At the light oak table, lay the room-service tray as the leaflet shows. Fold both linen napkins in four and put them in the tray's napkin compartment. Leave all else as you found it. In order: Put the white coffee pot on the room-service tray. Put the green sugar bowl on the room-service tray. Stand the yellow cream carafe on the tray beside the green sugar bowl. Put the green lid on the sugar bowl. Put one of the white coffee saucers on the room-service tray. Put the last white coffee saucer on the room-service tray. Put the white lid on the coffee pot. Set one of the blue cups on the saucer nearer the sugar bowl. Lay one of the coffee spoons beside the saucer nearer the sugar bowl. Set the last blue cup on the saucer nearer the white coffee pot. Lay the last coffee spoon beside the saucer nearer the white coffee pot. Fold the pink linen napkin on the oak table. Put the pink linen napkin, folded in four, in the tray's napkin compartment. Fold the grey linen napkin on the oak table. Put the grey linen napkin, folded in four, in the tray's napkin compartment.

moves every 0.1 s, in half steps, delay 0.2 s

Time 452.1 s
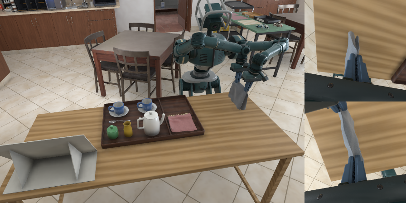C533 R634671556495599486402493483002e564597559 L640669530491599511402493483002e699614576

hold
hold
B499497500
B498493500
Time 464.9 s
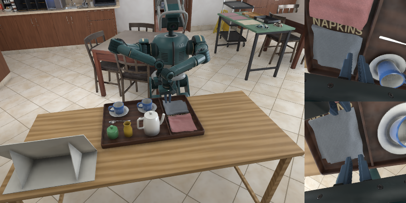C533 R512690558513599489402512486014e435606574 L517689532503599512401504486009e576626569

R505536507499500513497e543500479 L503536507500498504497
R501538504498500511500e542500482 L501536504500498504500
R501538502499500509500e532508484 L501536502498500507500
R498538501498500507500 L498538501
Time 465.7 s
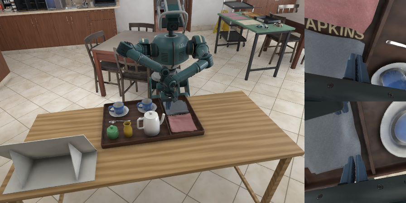C533 R512706559499599487401497486005e450609566 L517705534495599511401497486002e581634568

R491516499 L492516501
R496508500500500500497 L496506500
hold
R500500500500500500506
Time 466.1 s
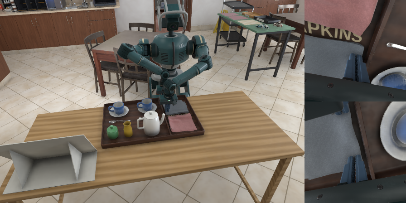C533 R510710559497599487401495486004e451611564 L516709534493599511401495486002e580637568

L500500500
hold
hold
hold
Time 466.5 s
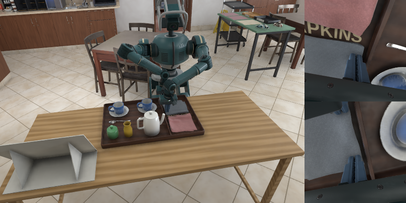C533 R510710559497599487401495486003e451612564 L516709534493599511401495486002e580637568

hold
R500502500 L500504500
R500504500
R500504500 L500506500
R500504500 L500506500
R500504500 L500506500
R500504500 L500504500
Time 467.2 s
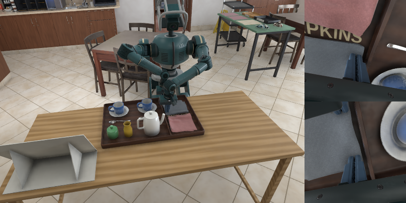C533 R510711559497599487401495486003e451612564 L516710534493599511401495486002e580638568

R500504500 L500506500
R502504499 L500506500
R501504497
R499504498
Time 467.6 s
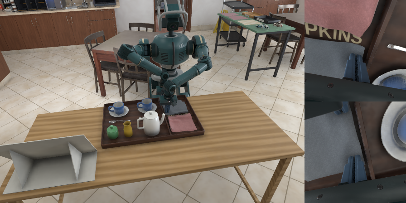C533 R510712559497599487401495486003e451613564 L516711534493599511401495486002e580638568

R500506500
hold
hold
R498490501 L500492500
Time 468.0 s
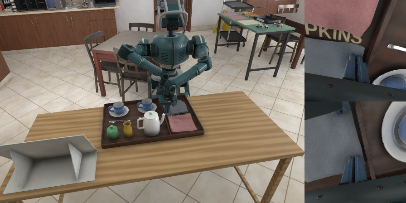C533 R510712559497599487401495486003e451613564 L516711534493599511401495486002e580638568

R498474501501500502500 L503476501500502500504
R500456500 L503458501
R502442499500502500509 L503444501502500499508
R503434501 L503434501
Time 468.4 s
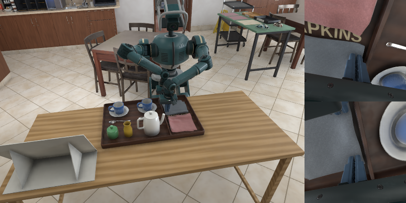C533 R510709559496599487401494486003e451612565 L516707534493599511401495486003e580637568

R505432502502500499516 L504430500501500497509
R507434502501498497500e485466523 L506434500
R504438500501500497512e485468523 L509440501499500498512
R497444503e481474522 L520446501499502498500
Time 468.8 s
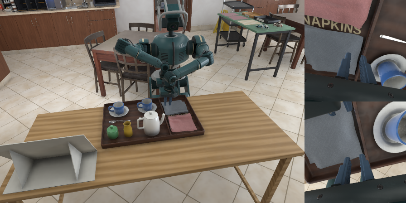C533 R511694560497599488401495486020e447605569 L517693534494599512401496486020e582630568

R492450507501502497516e476482522 L529452504499502498516
R485454512503502497500e469484525 L543456505499502496500
R480456516506504498518 L556458507499504496518
R475460518506504498500 L565462508499504498500
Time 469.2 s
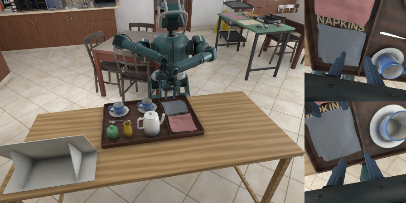C533 R510682561499599488401498487045e443599574 L522682535496599511401497487045e586623569

R471462520504504499516 L569466508499504498516
R471466520504506499500 L566468509499506496500
R472472521504506500510 L564472510497506497511
R471476520504504500500 L560476512497504499500
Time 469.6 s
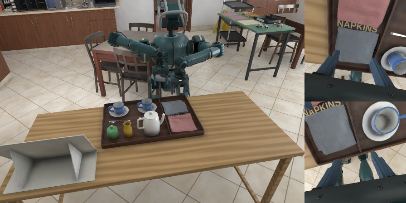C533 R505673565500600492400500490070e434597580 L536674536498600510400499490070e598617571

R470478518504502500508 L557478515498504501508
R470478518503504501500 L553478521497506499500
R470480518503504501508 L552480525497506499507
R468482518e469504531 L554482529497506499500
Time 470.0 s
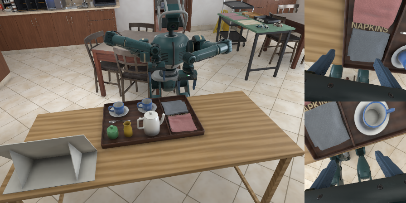C533 R499668569501600495400500493086e427597586 L548668539499600507400499494086e611613576

R467482519504502500506e468506534 L553482533497506499506
R465482520504504500500e467510532 L553482538497506499500
R463486520503504501505e467514532 L552484542497506499506
R462488519503504501500 L552488547497506499500
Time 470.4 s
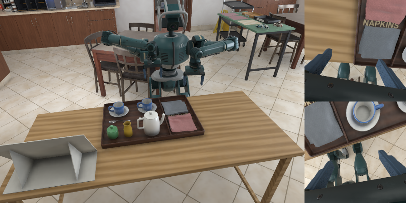C533 R492664573500600497400500496100e420599592 L560664546500600505400500499099e622611582

R462490519503502501504 L552488547496506501503
R464492518503502501500 L547490544498506501500
R466496517503502501500 L542494542497506499500e542498542
R473498514503502501500 L532498535497504499500
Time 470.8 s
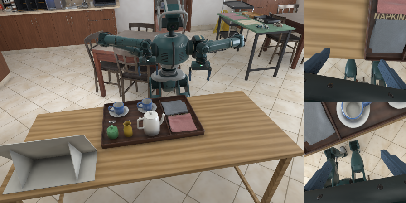C533 R484661577500600499400500498109e412603599 L571661556499600502400499503108e635611591

R480498510 L524500525
R491500504 L513500512500502500500
hold
hold
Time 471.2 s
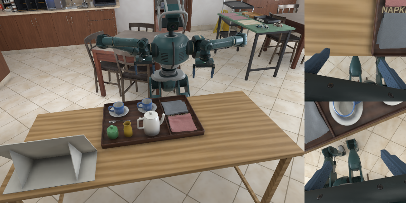C533 R478661580500600500400500499109e408608604 L578661563500600500400500506108e643611599

hold
hold
hold
hold
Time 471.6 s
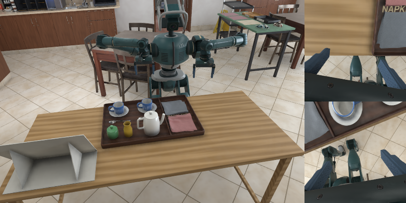C533 R478661580500600500400500499109e407608604 L578661563500600500400500507108e643611599

hold
hold
hold
hold
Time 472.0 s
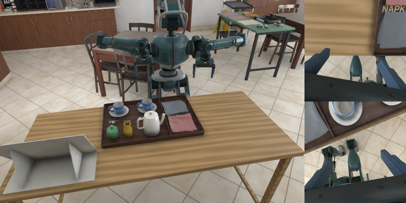C533 R478661580500600500400500499109e407608604 L578661563500600500400500507108e643611599

done
